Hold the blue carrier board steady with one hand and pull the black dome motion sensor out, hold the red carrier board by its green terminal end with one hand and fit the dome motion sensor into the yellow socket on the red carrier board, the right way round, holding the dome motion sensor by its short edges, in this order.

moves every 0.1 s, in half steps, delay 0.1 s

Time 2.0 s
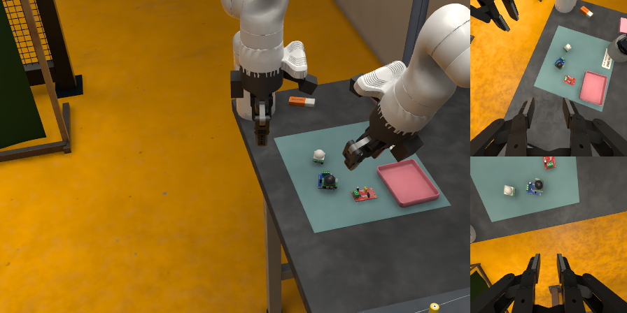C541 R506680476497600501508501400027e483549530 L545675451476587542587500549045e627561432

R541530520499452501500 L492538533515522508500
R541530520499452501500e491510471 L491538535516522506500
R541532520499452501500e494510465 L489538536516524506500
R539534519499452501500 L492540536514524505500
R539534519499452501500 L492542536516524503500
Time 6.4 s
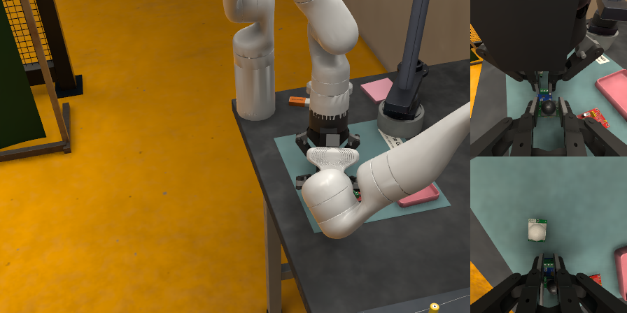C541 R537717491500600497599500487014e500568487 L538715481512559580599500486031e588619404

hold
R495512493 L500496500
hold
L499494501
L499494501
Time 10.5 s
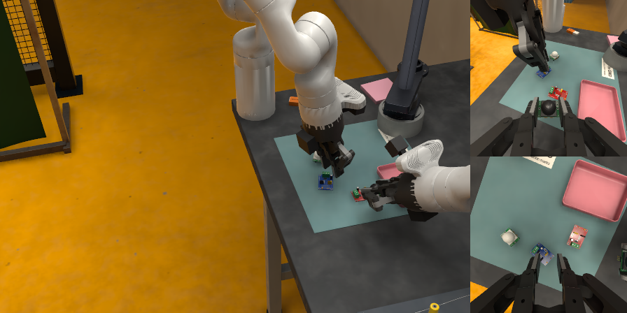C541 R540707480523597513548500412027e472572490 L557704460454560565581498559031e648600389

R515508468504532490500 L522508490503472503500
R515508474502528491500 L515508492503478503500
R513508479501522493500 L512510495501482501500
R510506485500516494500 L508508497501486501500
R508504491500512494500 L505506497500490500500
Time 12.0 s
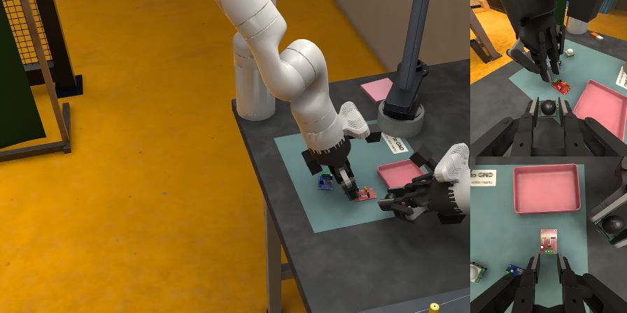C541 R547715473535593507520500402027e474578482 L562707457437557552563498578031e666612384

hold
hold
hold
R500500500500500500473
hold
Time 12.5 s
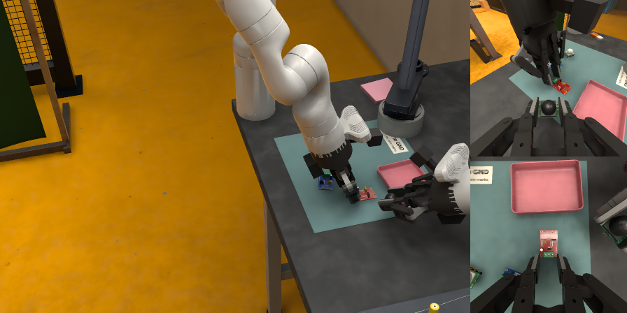C541 R547717473535593507520500402027e475578482 L562707457437557552563498578031e666612384

hold
hold
hold
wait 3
L492506506500502500500
L482514511499504501500
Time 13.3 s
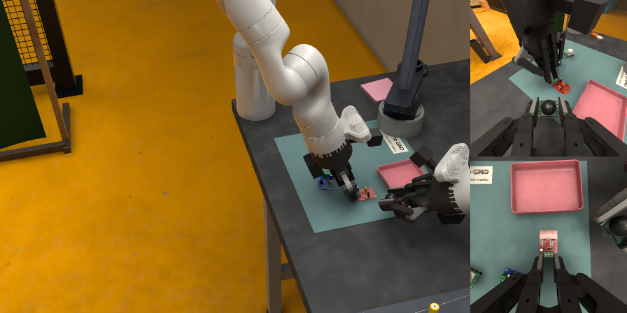C541 R547717473535593507520500402014e475578482 L562707457437557552563498578031e665613384

L477520514500504503500
L472522513500504503500
L475522516500506503500
L477522514
L482520508500502500500
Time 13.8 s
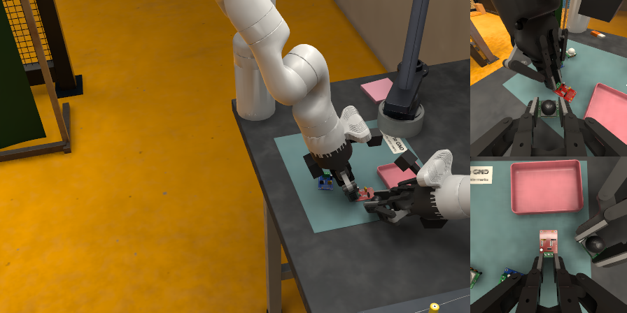C541 R547717473535593507520500402014e475578482 L556713461438556555567500574031e656623380

L489518509
L495516503
L497510503
L497504500
L500502500
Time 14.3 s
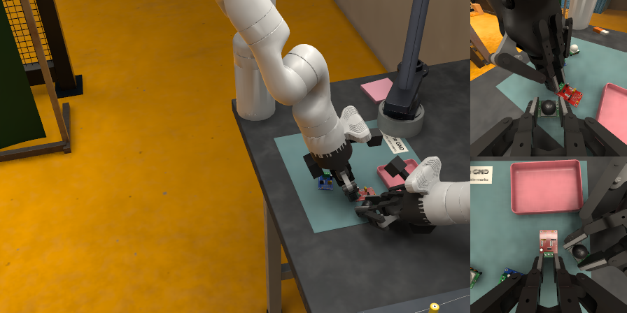C541 R547717473535593507520500402014e475578482 L553717463439556556567500574031e653627379

L500500500500502500500
hold
L500500500500500500500
hold
L500500500500500500514
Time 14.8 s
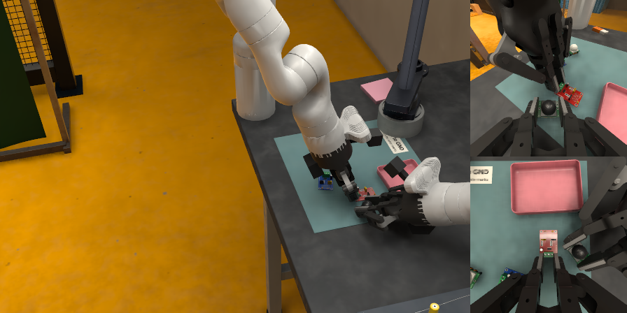C541 R547717473535593507520500402014e475578482 L553717463439556556568500574031e653627379

hold
hold
hold
hold
hold
L503498497
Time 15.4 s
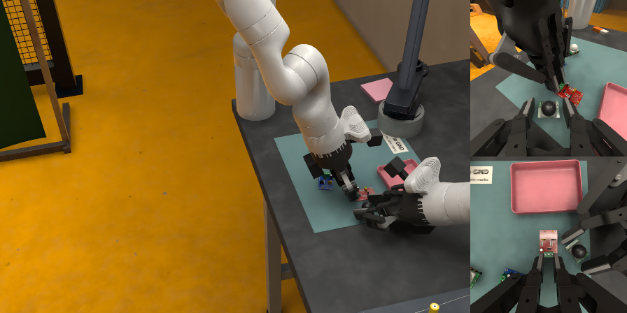C541 R547717473535593507520500402014e475578482 L553717463439556556568500573045e653626379

L505496497
hold
L501498501
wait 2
L500500500500500500460
L500500500500500500460
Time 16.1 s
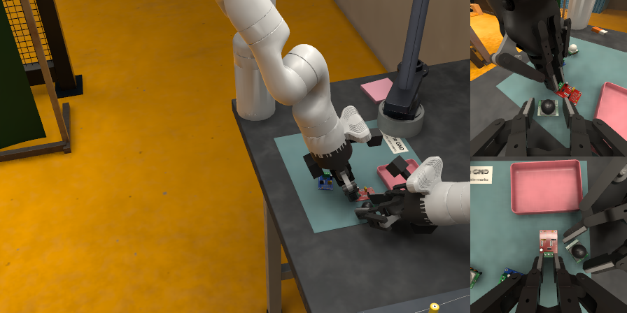C541 R547717473535593507520500402014e475578482 L554716463439556556568500573045e654625379

L500500500500500500460
L500500500500500500467
hold
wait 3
L500494500
R499498499500502500500 L501488499500498500500
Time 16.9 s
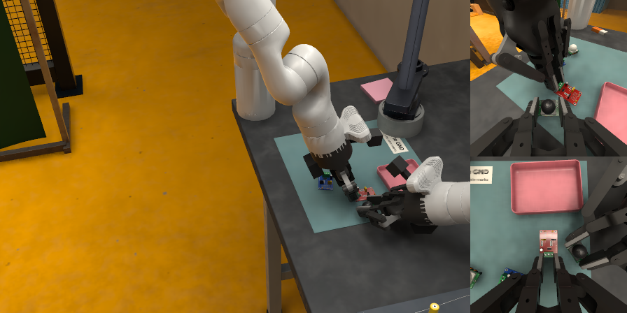C541 R547717473535593507520500402014e475578482 L554716462439556556568500573031e654625379

R499496499500508500500 L503482500494496500500
R497494497500514500500 L507480501492494500500
R497496497500522500500 L509478502490492502500
R494498495500530500500 L508482500490490502500
R494500495500538500500 L507486501493494502500
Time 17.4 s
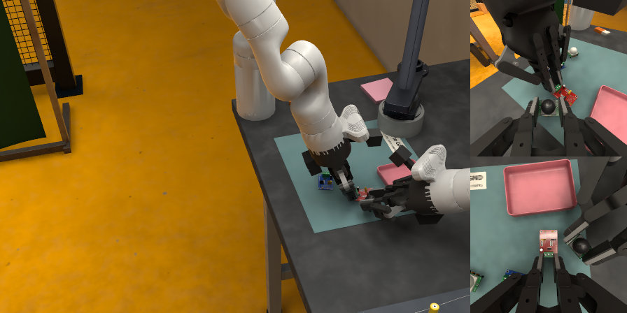C541 R546716473536593503506500400014e478574484 L555711463436559550564505577031e657621381

R494498492499542501500 L504490501494496500500
R495498493499544501500 L500494500
R495498493499544501500
R495500493499542501500 L500500500
R498500493500538500500
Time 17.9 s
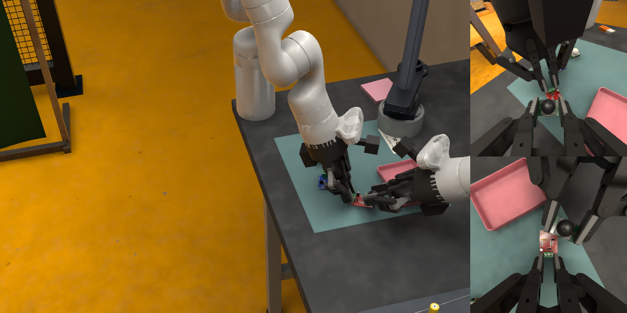C541 R545716471534593488466500406014e492567489 L556709463435560546562508578031e658620381

R500500494500534500500
R498500496499530501500
R498500496499524501500
R500502497499518501500
R501504499500514500500 L499506501
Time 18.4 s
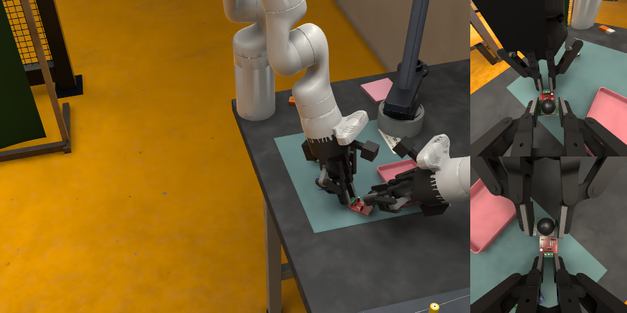C541 R545716469529593479441500420014e502565491 L556709463435560546562508578031e658620381

R501506499500510500500 L497512503
L497514503e497528492
L496512502
L497506500
hold
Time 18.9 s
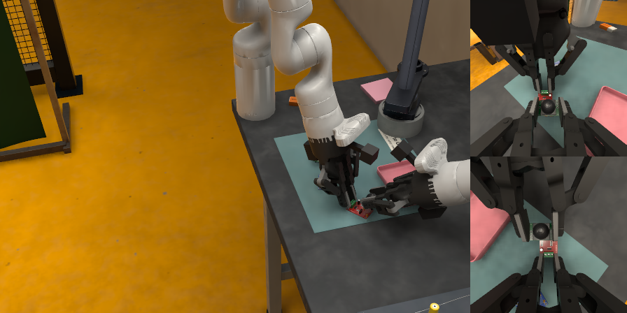C541 R545717469528593477436500423014e505565491 L555712463434560546562508578031e657625380

hold
hold
L500502500
L500506500501502501500
hold
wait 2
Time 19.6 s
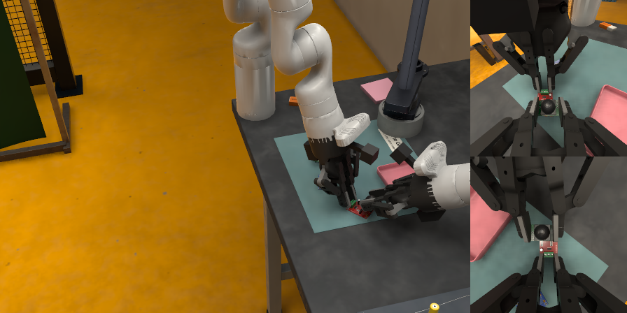C541 R545717469528593477436500423014e505565491 L555713463435559547562508578031e657626379

L499500499
L500500497499498499500
L500500497
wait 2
L499500501
hold
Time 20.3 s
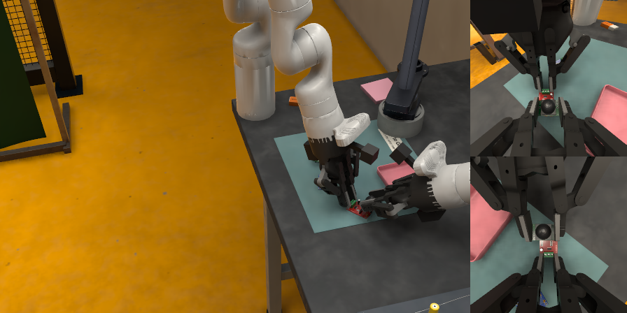C541 R545717469528593477436500423014e505565491 L555713463435560546562508578031e657625379

L500500503501500501500
hold
hold
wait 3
L499502499
L500504500
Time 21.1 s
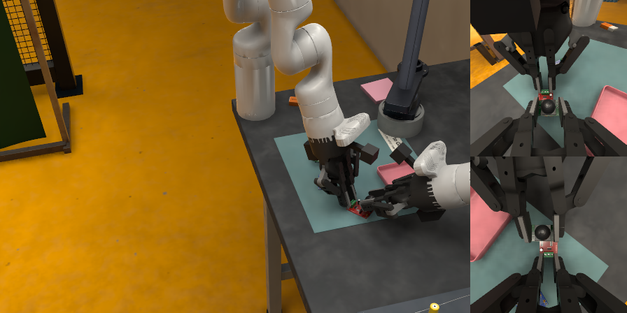C541 R545717469528593477436500423014e505565491 L555713463434559546562508578031e657627379

L500506500501502499500
L500510500
L500510500499500499500
L500512500
L499514499
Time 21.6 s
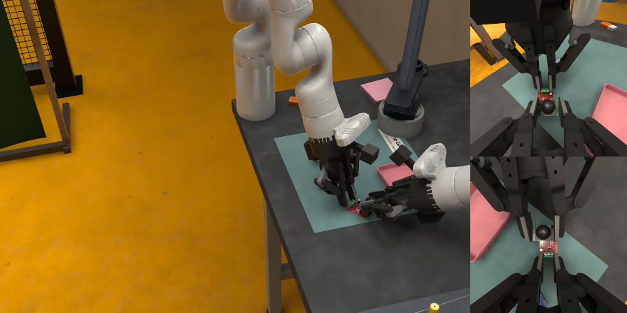C541 R545717469527593477436500423014e505565491 L555714463434560546562508578031e657627379

L499514499
hold
hold
L499504499
L500500500
L500498500
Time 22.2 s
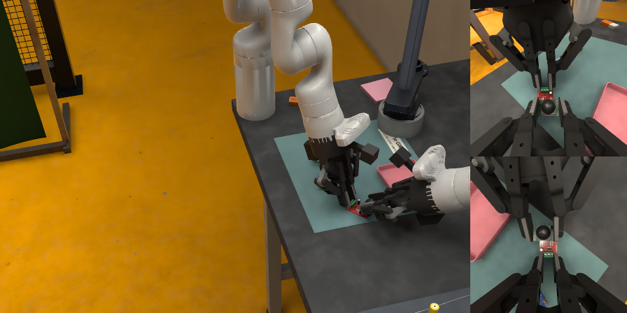C541 R545717469528593477436500423014e505565491 L555715463435560547562507578031e656628379

L500496500
hold
hold
hold
R500502500501500501524 L500500500501500501521
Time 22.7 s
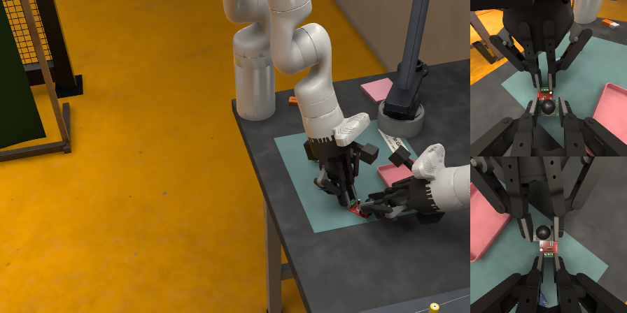C541 R545716469528593477436500423014e504565491 L555715463435560546562507578031e656627379

hold
hold
hold
R501498499
R500494500 L500496500
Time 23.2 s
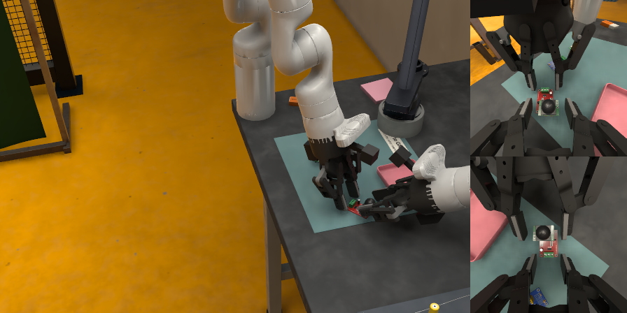C541 R545717469527594478436500423038e505565491 L555715463435560546562507578052e657628379

R496482502 L503484497
R490466502 L507466493
R481448497 L507448480
R470436489 L508434470
R465434482 L508436461
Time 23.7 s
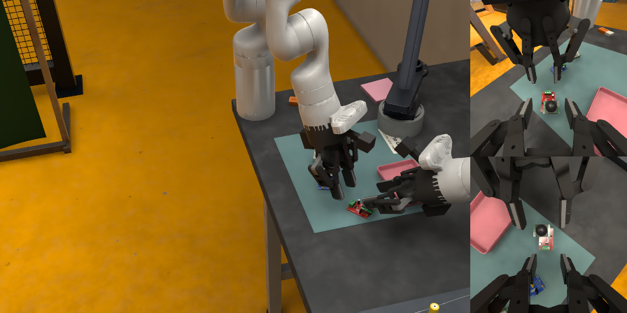C541 R541706468527593477436500423038e496557504 L557704459435560546562507578052e661610384

R466442481 L506442466
R473454482 L502454470
R478466486 L501464477
R488482492 L502482486
hold
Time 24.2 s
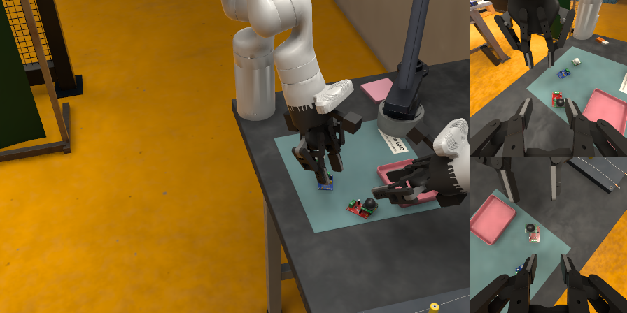C541 R534694464527593477436500423038e486553516 L558692452435560546562507578052e666593394

R500500500 L499500499
hold
L500500500
hold
hold
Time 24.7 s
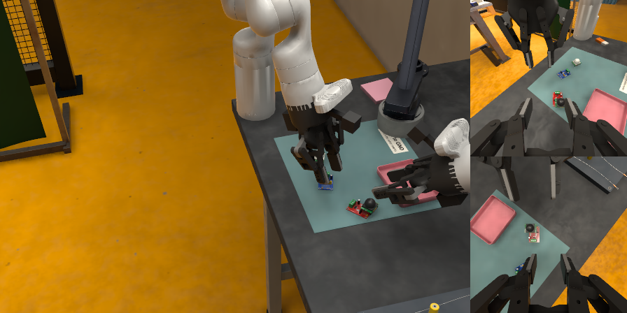C541 R534694464527593477436500423038e485553516 L558693452435560546562507578052e667594394

hold
hold
hold
hold
hold
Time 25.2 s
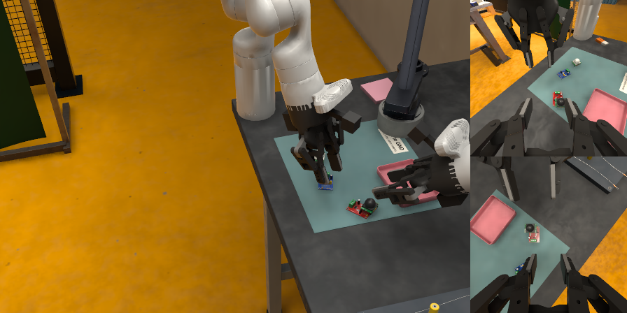C541 R534694464527593477436500423038e485553516 L558693452435560546562507578052e667594394

done
